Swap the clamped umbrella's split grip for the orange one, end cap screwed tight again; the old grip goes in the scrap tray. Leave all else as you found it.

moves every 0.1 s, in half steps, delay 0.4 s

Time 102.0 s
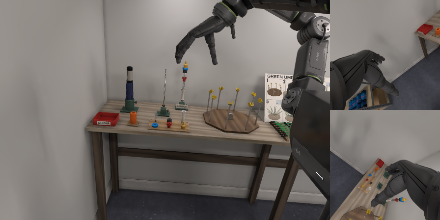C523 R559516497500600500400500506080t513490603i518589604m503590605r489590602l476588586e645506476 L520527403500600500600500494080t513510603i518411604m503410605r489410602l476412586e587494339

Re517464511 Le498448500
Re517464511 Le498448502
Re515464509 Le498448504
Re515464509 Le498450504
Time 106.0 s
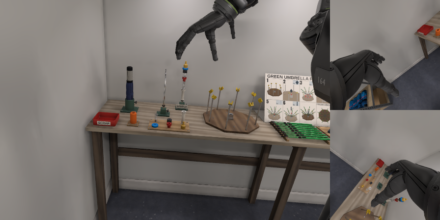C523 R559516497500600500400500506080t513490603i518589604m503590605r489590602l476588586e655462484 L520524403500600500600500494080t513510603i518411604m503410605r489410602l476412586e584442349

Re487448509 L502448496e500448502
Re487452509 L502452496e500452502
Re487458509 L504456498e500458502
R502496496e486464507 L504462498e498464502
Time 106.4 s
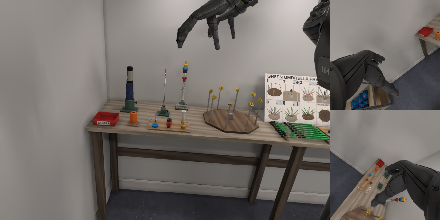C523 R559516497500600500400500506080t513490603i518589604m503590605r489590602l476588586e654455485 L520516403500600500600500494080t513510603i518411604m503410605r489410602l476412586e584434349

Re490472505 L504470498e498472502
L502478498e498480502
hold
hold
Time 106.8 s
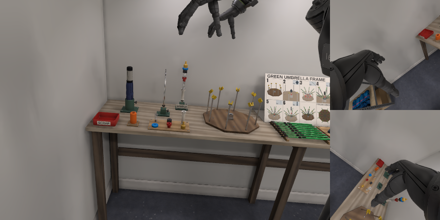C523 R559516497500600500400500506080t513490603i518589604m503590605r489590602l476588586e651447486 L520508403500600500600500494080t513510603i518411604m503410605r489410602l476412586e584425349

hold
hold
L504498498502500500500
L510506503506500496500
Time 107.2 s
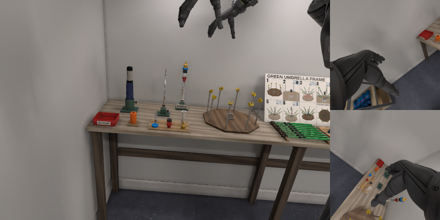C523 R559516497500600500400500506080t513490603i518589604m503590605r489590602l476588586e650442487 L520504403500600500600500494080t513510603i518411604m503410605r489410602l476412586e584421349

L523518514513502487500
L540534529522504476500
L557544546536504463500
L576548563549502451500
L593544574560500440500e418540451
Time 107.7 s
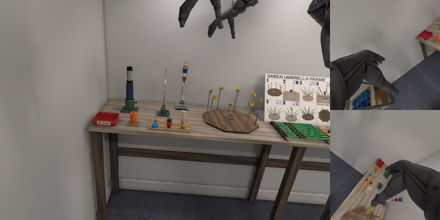C523 R559516497500600500400500506080t513490603i518589604m503590605r489590602l476588586e650442487 L521504404501600501600499494080t513510603i518411604m503410605r489410602l476412586e584421349

L608530583571496429500e410554442
L612504587581490418500e401570433
L608474585588480410500e392590419
L589442574593470401500e390612409
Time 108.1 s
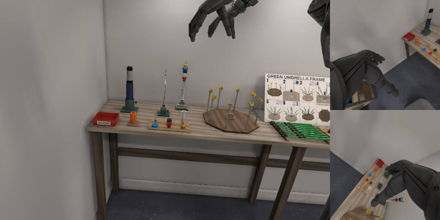C523 R559516497500600500400500506080t513490603i518589604m503590605r489590602l476588586e650442487 L531512413523595521597479490080t513510603i518411604m503410605r489410602l476412586e576424345

L560416558595458393500
L520398535594446381500
L481392509587434370500
R504498498 L441402482580428354500
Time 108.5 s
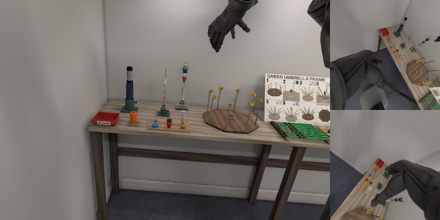C523 R559516497500600500400500506080t513490603i518589604m503590605r489590602l476588586e650443487 L551511429556557560580444478080t513510603i518411604m503410605r489410602l476412586e561433335

L409424456571424339500e462698412
L387458432566426327500e482702417
L371498409562428317500e507700425
L370544387559432313500e531696426
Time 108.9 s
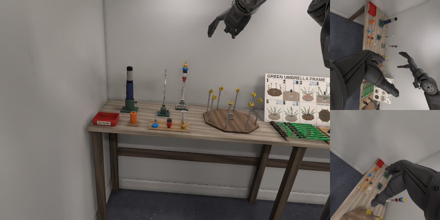C523 R559516497500600500400500506080t513490603i518589604m503590605r489590602l476588586e650442487 L553493436544480587541418460080t513510603i518411604m503410605r489410602l476412586e546456320

L379586368555432314500e553686428
L400626353552434320500e575674425
L427654345548434326500e591656430
L463672342543434335500e603636431
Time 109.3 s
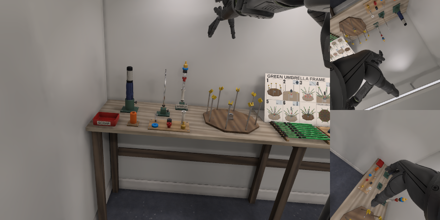C523 R559516497500600500400500506080t513490603i518589604m503590605r489590602l476588586e650443487 L532485425463443574481427434080t513510603i518411604m503410605r489410602l476412586e541486306

L495678346537434345500e610614434
L528676352532436355500e614592438
L553664362527438366500e614572442
L573646373520442378500e611552446
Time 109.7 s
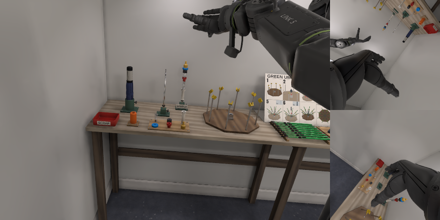C523 R559516497500600500400500506080t513490603i518589604m503590605r489590602l476588586e650443487 L513507401407500538463485408080t513510603i518411604m503410605r489410602l476412586e551515293

L586626386513446391500e601536453
L591606399507450403500e591524458
L590586412504456416500e580514464
L583568426501462430500e568506469
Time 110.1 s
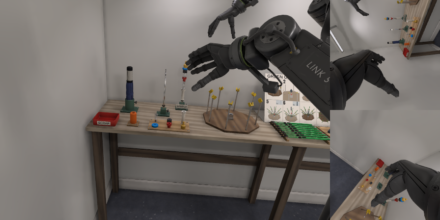C523 R559516497500600500400500506080t513490603i518589604m503590605r489590602l476588586e650443487 L518537376428568513501519402080t513510603i518411604m503410605r489410602l476412586e570532282

L574550439500468442500e556502474
L561536454499476454500e543500481
L548524467498482466500e531498486
L531514480499490480500e518498493
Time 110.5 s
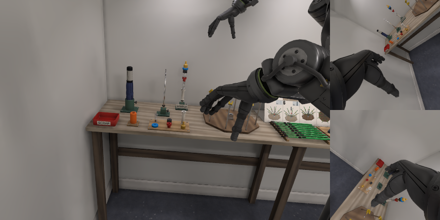C523 R559516497500600500400500506080t513490603i518589604m503590605r489590602l476588586e650443487 L533556359472596503537514408080t513510603i518411604m503410605r489410602l476412586e586536274

L515506489499494490500
L506502496500498496500
hold
L502500498
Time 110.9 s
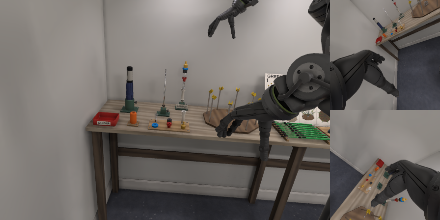C523 R559516497500600500400500506080t513490603i518589604m503590605r489590602l476588586e650443487 L544562352497600500552502414080t513510603i518411604m503410605r489410602l476412586e594536271

hold
hold
hold
hold
L504498498
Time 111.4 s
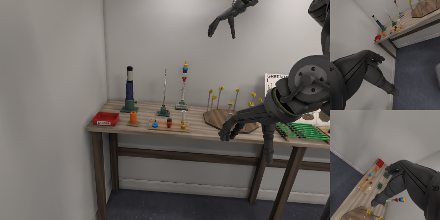C523 R559516497500600500400500506080t513490603i518589604m503590605r489590602l476588586e650443487 L545563351500600500553500415080t513510603i518411604m503410605r489410602l476412586e595536270

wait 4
Lr500502500
Li501500500m501500500r500521500l501508504
Li502500500r501546487l503534504
Lm502500500r502550466l506552486
Lr502533455l505544465
Ll503521463
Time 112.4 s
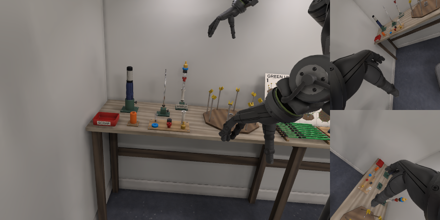C523 R559516497500600500400500506080t513490603i518589604m503590605r489590602l476588586e650443487 L545562351500600500553500415080t513510603i518411604m503410605r490412602l476412586e595536270

Ll500503479
Lr500500496l500500493
hold
R502502498498502500500 Lr500500499l501500498
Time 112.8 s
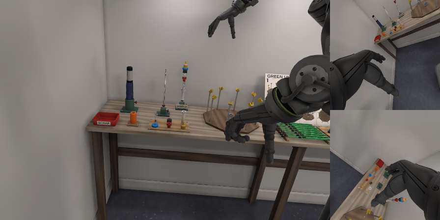C523 R559516497500600500400500506080t513490603i518589604m503590605r489590602l476588586e650443487 L545562351500600500553500415080t513510603i520411604m505410605r491466564l482467566e595536270

R500510496492506501500e499516512
R498524494482512499500e500532524
R493540490470518498500e497554538 Ll500500499
R487556485458524495500e491574551 Ll500500499
R478572475449528491500e480592560 Ll500500499
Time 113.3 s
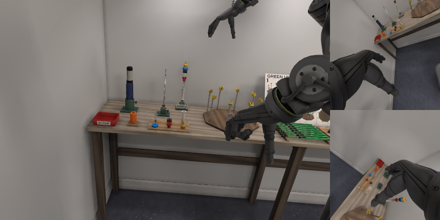C523 R559516497500600500400500506080t513490603i518589604m503590605r489590602l476588586e650443487 L545562351500600500553500415080t513511603i520411604m505410605r492466556l482468552e595536270

R467584460441530488500e466612564
R454596439436530480500e446620564
R442602418434530472500e424632559
R430604393437526464500e399634551
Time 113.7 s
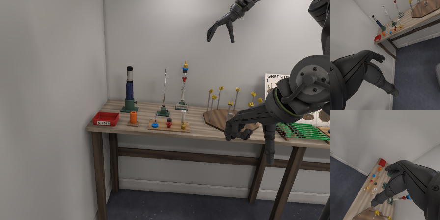C523 R558522495501599485401503515080t513490603i518589604m503590605r489590602l476588586e650450493 L545562351500600500553500415080t513511603i520411604m505410605r492466555l482467551e595536270

R423600369443522456500e374628539
R417594347452518449500e349618518
R418584333466514444500e328602500
R422572325482512443500e314578477
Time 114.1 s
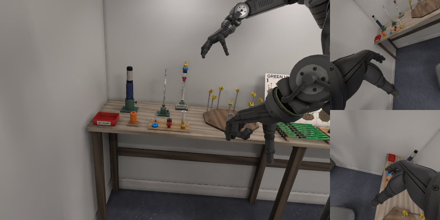C523 R551537486504587451406520528080t513490603i518589604m503590605r489590602l476588586e642470503 L545562351500600500553500415080t513511603i520411604m505410605r492466555l482467550e596536270

R426558329500510444500e302546453
R431546340521508448500e305514435
R436532358537510457500e308486413
R440520380550512468500e325466398
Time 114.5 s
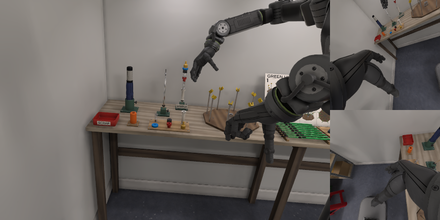C523 R538553462519564426420554527080t513490603i518589604m503590605r489590602l476588586e619490508 L545562351500600500553500415080t513511603i520411604m505410605r492466555l482467550e596536270

R439508404559516482500e344446386
R439496428564520494500e368432381 Le502496502
R438484450567522507500e392426381
R438472468563522516500e416422385
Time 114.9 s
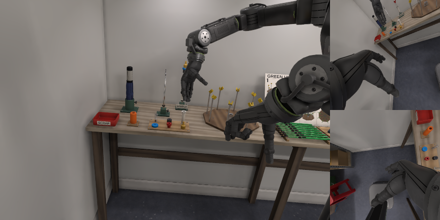C523 R526562435534560427442574534080t513490603i518589604m503590605r489590602l476588586e586496499 L545562351500600500553500415080t513511603i520411604m505410605r492466555l482467550e596536270

R439464482558522524500e437428394
R443458492550520527500e453432403
R454460495542516525500e468442418
R464464498532512522500e480456437
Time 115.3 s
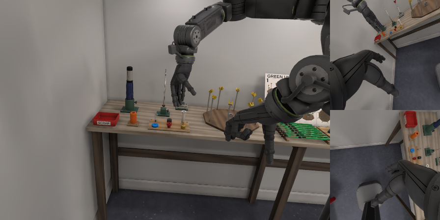C523 R515563422533579448453561563080t513490603i518589604m503590605r489590602l476588586e563486480 L545563351500600500553500415080t513511603i520411604m505410605r492466555l482467550e596536270

R478474500521508515500
hold
R498494502504502504500
hold
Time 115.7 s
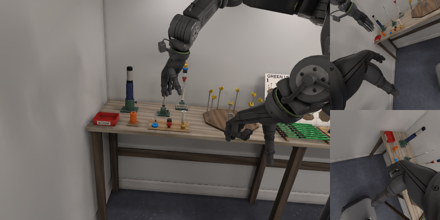C523 R505557421517595472455532583080t513490603i518589604m503590605r489590602l476588586e554474464 L545562351500600500553500415080t513511603i520411604m505410605r492466555l482467550e596536270

hold
hold
hold
hold
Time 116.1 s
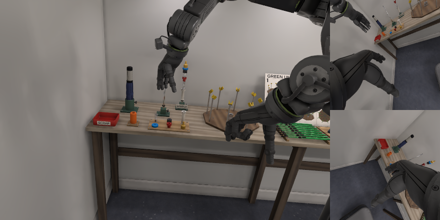C523 R501554421510598481456522587080t513490603i518589604m503590605r489590602l476588586e552471459 L545563351500600500553500415080t513511603i520411604m505410605r492466555l482467550e596536270

hold
R504498502
hold
R504498502
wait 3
Rr500496501
Ri501500500m501500500r500476499l501487505
Ri502500500r501449481l504461502
Rm502500500r502450459l506447481
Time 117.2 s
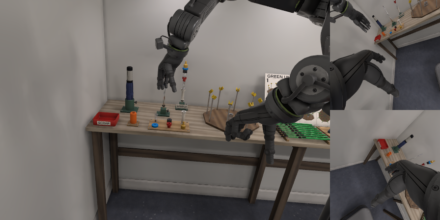C523 R501554421510598481456521587080t513490603i518589604m503590605r489590602l476588586e552470459 L545563351500600500553500415080t513511603i520411604m505410605r492466555l482467550e596536270

Rr503471456l505460461
Rl503483465
hold
Rl500501494
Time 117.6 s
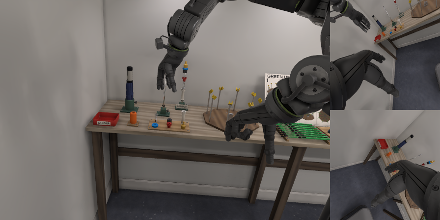C523 R501554421510598481456521587080t513490603i519589604m504590605r489550594l478561591e552470459 L545563351500600500553500415080t513511603i520411604m505410605r492466555l482467550e596536270

Rr500500499l500501497 B501500499
B504499497
B510497493
B516495488
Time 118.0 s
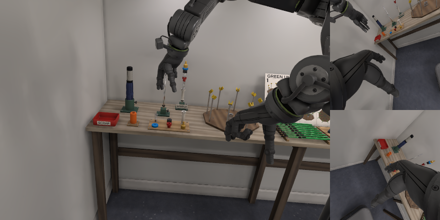C523 R501554421510598481456521587080t513489603i520589604m505590605r491534556l482532553e552470459 L545563351500600500553500415080t513511603i520411604m505410605r492466555l482467550e596536270

R498502504 B522494484
B528492480
B534490476
B538489471
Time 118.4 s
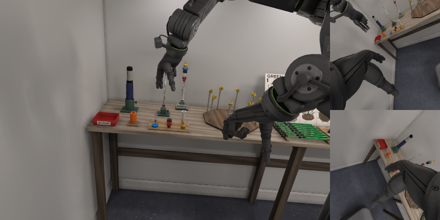C523 R500554423509598481458521588080t513489603i520589604m505590605r491534556l482533550e551470460 L543562352500600500552500414080t513511603i520411604m505410605r492466555l482467550e593536271

B542488468
B546486465
B550484463
B553483461
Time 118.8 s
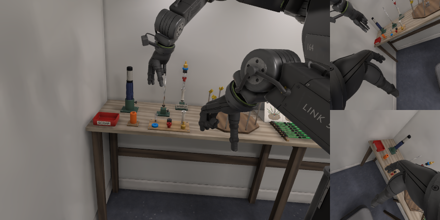C523 R491554436508598480463521590080t513489603i520589604m505590605r491534556l482533550e545471469 L529563363500600500546500411080t513511603i520411604m505410605r492466555l482467550e576536277

B556483459
B558483457
B559482456
L504498500 B559481456
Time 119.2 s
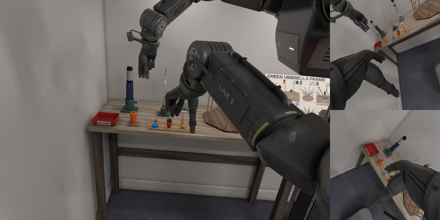C523 R479554458506598480473521594080t513489603i520589604m505590605r491534556l482533550e537471485 L509562381500600500537500407080t513511603i520411604m505410605r492466555l482467550e549536291

B559481456
B559482456
B558482457
B556483458
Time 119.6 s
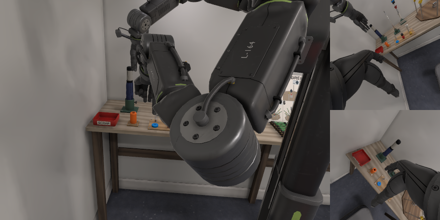C523 R466554487504598479484521596080t513489603i520589604m505590605r491534556l482533550e527470505 L487563406500600500525500403080t513511603i520411604m505410605r492466555l482467550e516536311

B553483460
B550485462
B547486465
B543487468
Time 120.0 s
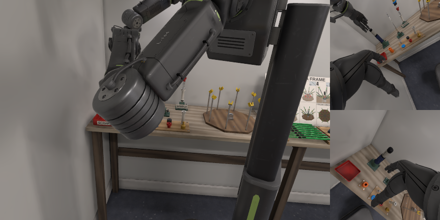C523 R458554517501598479497521598080t513489603i520589604m505590605r491534556l482533550e521470528 L468562435500600500513500401080t513511603i520411604m505410605r492466555l482467550e485536337

B539488472
B534490475
B528492479
B522494483
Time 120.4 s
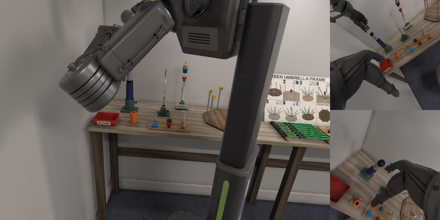C523 R454554543499598479507521597080t513489603i520589604m505590605r491534556l482533550e518470548 L456562460500600500502500400080t513511603i520411604m505410605r492466555l482467550e460536362

B517495488
B511497492
hold
hold
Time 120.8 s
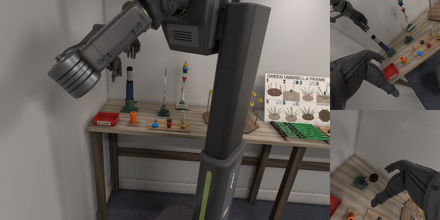C523 R453555561497598479514522597080t513489603i520589604m505590605r491534556l482533550e517470562 L449563478500600500495500400080t513511603i520411604m505410605r492466555l482467550e446536380

hold
hold
hold
hold
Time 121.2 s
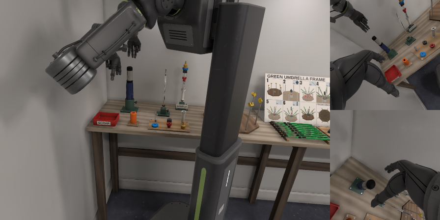C523 R453554565497598479516522596080t513489603i520589604m505590605r491534556l482533550e517470566 L447563483500600500493500400080t513511603i520411604m505410605r492466555l482467550e441536387

hold
hold
hold
R504502498500506500500t500502501i500495501m500498500
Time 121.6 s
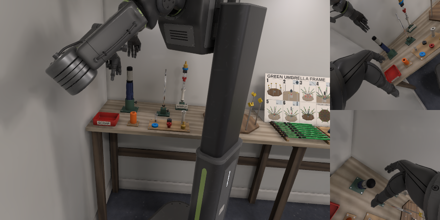C523 R453554565497598479516521596080t513489603i520589604m505590605r491534556l482533550e516470566 L447562482500600500493500400080t513511603i520411604m505410605r492466555l482467550e441536387

R502506498500516500500t500507501i500489501m500492500
R500514498500528500500t500511501i500486501m500488500e479512489
R500520496500540500500t500512501i500488500m500488500e468502478
R500526496500552500500t500512500i500489500m500488500e462508475
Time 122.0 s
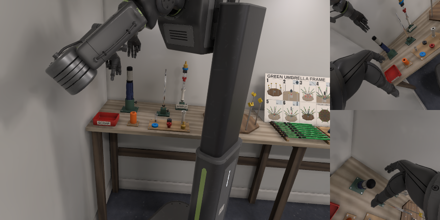C523 R453554565497598479516521596080t513489603i520589604m505590605r491534556l482533550e516470566 L447562482500600500493500400080t513511603i520411604m505410605r492466555l482467550e441536387

R500528496500562500500t500511500i500490500m500488500e460518475
R500532494500566500500t500511500i500496500m500490500e460520473
R500532494500568500500t500505500i500496500m500495500e460524473
R500532494500568502500t500504500m500497500e464528476
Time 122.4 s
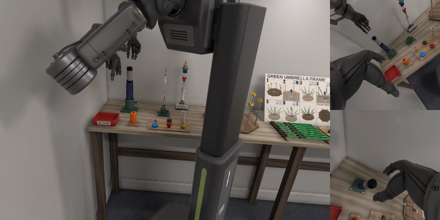C523 R453557565493598479532522592061t513501605i520573605m505577605r491534556l482533550e514471565 L447562482500600500493500400080t513511603i520411604m505410605r492466555l482467550e441536387

R500532494500566502500t500501500
R500536496500560500500t500508499i500495499m500495499r500500498l501500498
R502540496500552500500t500501500i500499500m500499500r500500499l501500500
R502538498500540500500i500501500
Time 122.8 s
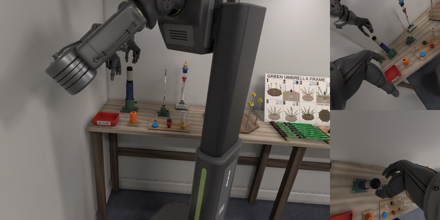C523 R452562564486598483564522574041t513512605i520566606m505566605r491534556l482533550e507474560 L447562482500600500493500400080t513511603i520411604m505410605r492466555l482467550e441536387

R502532498500528500500r500500501l500500501
Rm500501500
R504508500
hold
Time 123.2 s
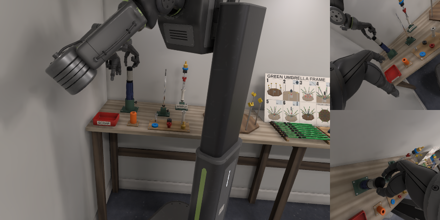C523 R451569563481598489585522548034t513516604i520562605m505563605r492533555l482533550e503480558 L447562482500600500493500400080t513511603i520411604m505410605r492466555l482467550e441536387

hold
hold
hold
hold
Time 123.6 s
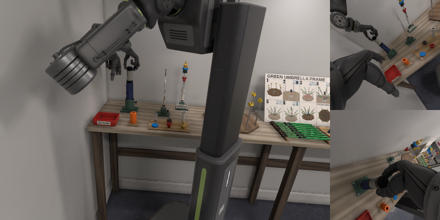C523 R451572563480598491589522540037t513514605i520564605m505564605r492533555l482533550e502484557 L447562482500600500493500400080t513511603i520411604m505410605r492466555l482467550e441536387

R502500500500498500500t500503500i500497500m500497500
R502500500500496500500t500506500i500495500m500495500
R502500500500494500500i500495500m500495500
R502500500500492502500t500501500i500495500m500495500
R502498500500488502500t500501500i500499500m500499500
R502498502500480500500t500508498i500496499m500497499r500500499l500500499
R502498502502464500500t501516496i499493498m500495498r500500498l500500498
